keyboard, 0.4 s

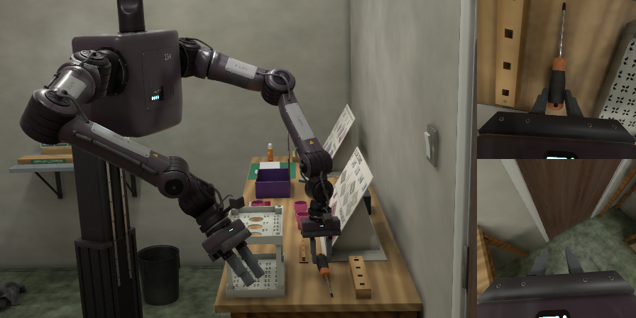R 3 572 1297, 55 77 -32, -50 0 -86, 34. L 207 742 1782, 1 100 -7, -100 0 -4, 32. Base. Camera 787, -1 23 97, 100 5 0

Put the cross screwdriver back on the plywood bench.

R> a1 L> f24 w6 i3 x32
